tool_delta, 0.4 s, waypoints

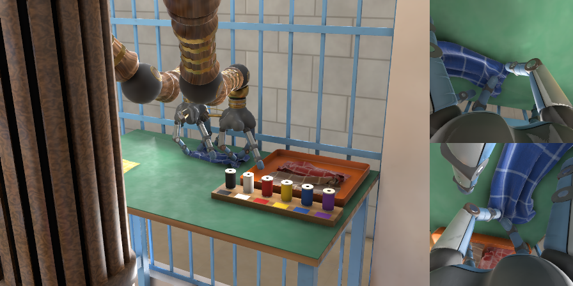R 65 611 1596, 0 100 0, 86 0 50, 7, tips 0 -15 173, 139 0 164, 0 11 171, -139 0 164. L -92 611 1687, 0 100 0, -86 0 -50, 32, tips 0 26 179, 146 0 158, 0 -25 179, -146 0 158. Base. Camera 618, -1 33 94, 100 2 0

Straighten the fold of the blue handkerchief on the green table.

R500500508500500500525t500490506i507500493m500515508r493500494 L501499508500500500501t500500500i500500500m500499500r500500500 B500500500
